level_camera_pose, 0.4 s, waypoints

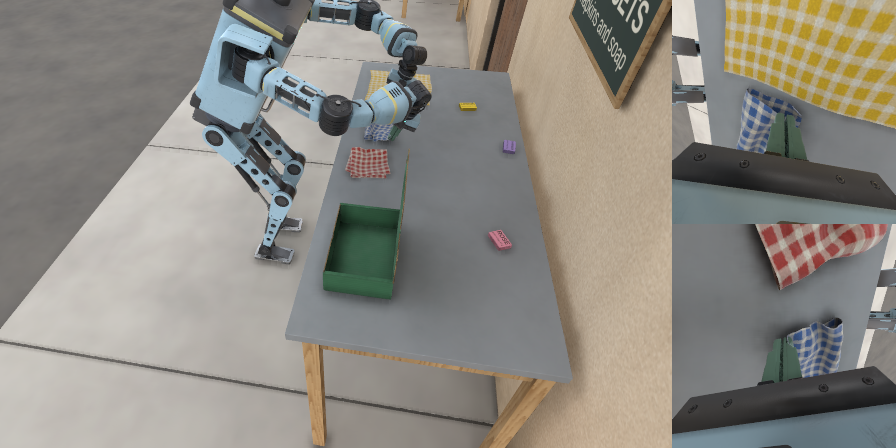R 205 945 1385, -31 93 20, -93 -34 12, 2. L 225 946 1633, -35 94 -1, 92 34 -17, 2. Base. Camera 973, 0 71 70, 100 0 0
R551736596469593520407466512002 L556737658465594499592534483002 B500500500

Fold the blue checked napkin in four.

R551736596469593520407466512020 L558737659465594499592534483020
